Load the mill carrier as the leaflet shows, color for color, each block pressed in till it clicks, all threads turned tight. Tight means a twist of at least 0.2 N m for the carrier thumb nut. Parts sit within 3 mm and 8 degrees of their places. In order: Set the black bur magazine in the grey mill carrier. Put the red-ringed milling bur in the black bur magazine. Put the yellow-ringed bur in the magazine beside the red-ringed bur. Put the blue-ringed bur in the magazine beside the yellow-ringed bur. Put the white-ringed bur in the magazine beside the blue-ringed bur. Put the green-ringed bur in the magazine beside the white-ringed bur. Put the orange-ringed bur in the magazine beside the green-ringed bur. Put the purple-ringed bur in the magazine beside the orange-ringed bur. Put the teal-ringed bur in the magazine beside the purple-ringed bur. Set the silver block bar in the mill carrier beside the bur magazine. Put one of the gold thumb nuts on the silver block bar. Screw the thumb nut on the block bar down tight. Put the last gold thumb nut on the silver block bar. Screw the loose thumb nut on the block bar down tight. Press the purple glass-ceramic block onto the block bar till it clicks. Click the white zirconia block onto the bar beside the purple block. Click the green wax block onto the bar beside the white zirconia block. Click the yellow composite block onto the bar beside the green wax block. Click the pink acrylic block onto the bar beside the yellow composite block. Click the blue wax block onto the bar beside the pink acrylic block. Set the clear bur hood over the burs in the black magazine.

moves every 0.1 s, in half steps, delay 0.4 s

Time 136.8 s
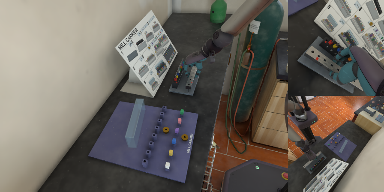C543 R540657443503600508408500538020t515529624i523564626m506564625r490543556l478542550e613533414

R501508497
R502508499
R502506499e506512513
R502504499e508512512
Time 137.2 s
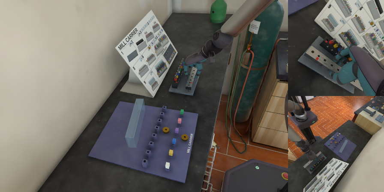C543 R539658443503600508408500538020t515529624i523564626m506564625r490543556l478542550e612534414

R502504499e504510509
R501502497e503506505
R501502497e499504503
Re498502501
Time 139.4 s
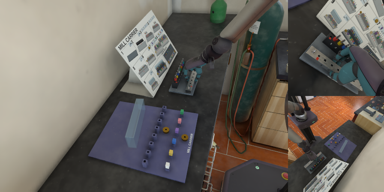C543 R539663443503599510408499538020t515529624i523564626m506564625r490543556l478542550e614539419

Rt500498500i500502500m500502500
Rt500497500i500504500m500504500
Rt500494500i500508500m500508500r500499502l500499501
Rt500494500i500509500m500506500r500499504l500499503
R502502499t500497500i500509500m500503500l501498506
Rr500499506l500499504
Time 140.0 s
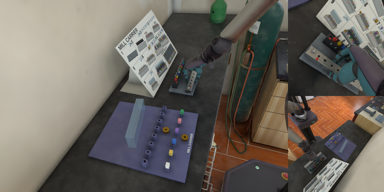C543 R539663443503599510408499538024t515526625i523565626m506566626r490543556l478542550e614539419

R501492497t500501500
R500472496r500499505l500500502
R491446487i501502501r500500502
R478422469i500498500r500500502
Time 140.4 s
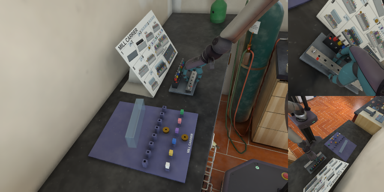C543 R539663443503599510408499538036t515521624i523572625m506572626r490541560l478540555e614539419

R467412456i500496500l501500502
R464420451
R469438460
R482462473l500499501
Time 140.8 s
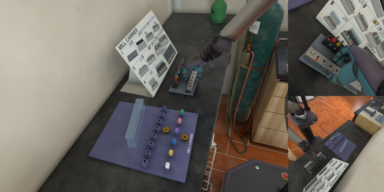C543 R539659442503599510408499538037t515522624i524575626m506572626r490540565l478540557e612534414

hold
hold
hold
hold
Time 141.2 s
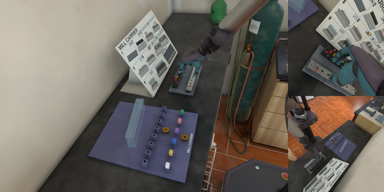C543 R533648435503599510408499538035t515522624i524571625m506572626r490540566l479540559e607524402

hold
Rt500497500i500504501m500497498
Rt500488501i498515502m499483488
Rt500476501i495526501m499476472
Rt500474499i493525498m500478457
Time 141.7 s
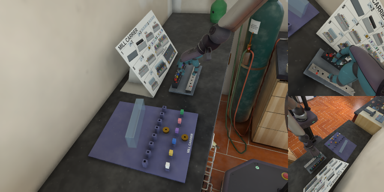C543 R533646434503599510408499538035t515522625i524571625m506572626r490540566l478539560e606524401

Rt500479497i494517496m501491467
Rm501498485
Rm501499494
Rm500499496
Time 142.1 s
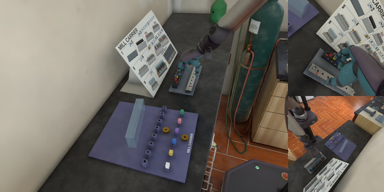C543 R533646434503599510408499538058t515499626i519598627m505546594r490540566l478539560e606524401

R501496497t500508501i499496501
R496484487498494501500t500516501i499489501
R487470470498484501500t500515501i500488501
R471468438498466501500t500512500i500488500
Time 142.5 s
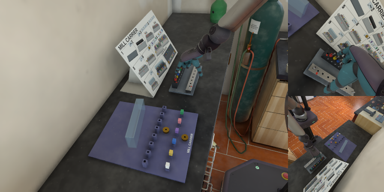C543 R533646434503599510408499538071t515488623i515605624m506543576r490540566l478539560e606524401

R456476408496450502500t500512500i500488500
R442492384496438500500t500513500i500488500
R437506373494432501500t500511500i500488500
R434512368493430499500t500503500i500496500m500500499
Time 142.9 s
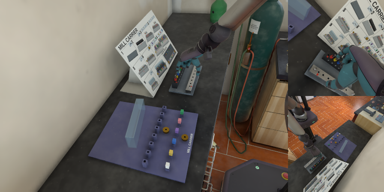C543 R531643431502600509405499532047t515505625i515591625m506543575r490540566l478539560e607522399

R436514367493428499500t501513498i501487498m500500497r500500498l501501498
R435516365495428498500t500502500i500496500m500501500r500500499l501500500
R435516365495428498500t501509499i501489499m500500499r500500499l500500499
R433516366495430498500t500496501i500503501m500500502r500500501l500500501
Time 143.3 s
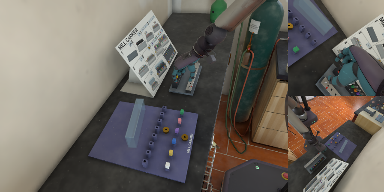C543 R521643413499600507400500499027t515518625i515577625m506543574r490540566l478539560e605524402

R433518366495430498500m500500501
R437526368495430498500
R440538376495432498500e400562501
R454550402496444497500e410564503
